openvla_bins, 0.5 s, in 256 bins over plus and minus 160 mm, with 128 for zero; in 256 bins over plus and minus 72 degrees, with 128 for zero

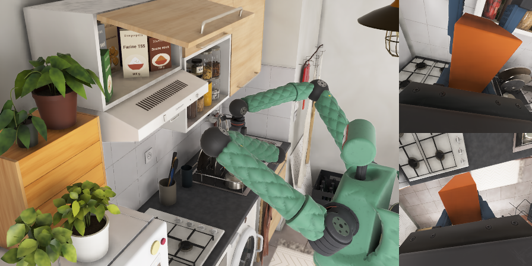R 182 70 2056, -1 90 43, 44 -38 81, 50. L 185 116 2075, -87 5 49, 44 -38 81, 50. Camera 1524, 0 -90 -43

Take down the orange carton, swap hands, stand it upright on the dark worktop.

128 128 128 128 128 128 110 128 128 128 128 128 128 164
